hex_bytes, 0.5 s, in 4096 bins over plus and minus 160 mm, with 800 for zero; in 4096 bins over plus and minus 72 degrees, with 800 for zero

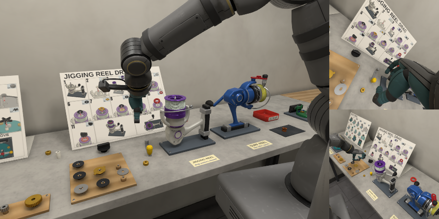R -81 226 564, 1 100 1, -8 0 100, 25, tips 13 13 91, 13 65 91, 5 37 63. Base. Camera 390, 0 33 95, 100 1 0

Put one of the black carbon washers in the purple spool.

B5754DB4C800800628B05800800800800800800800800800800800800
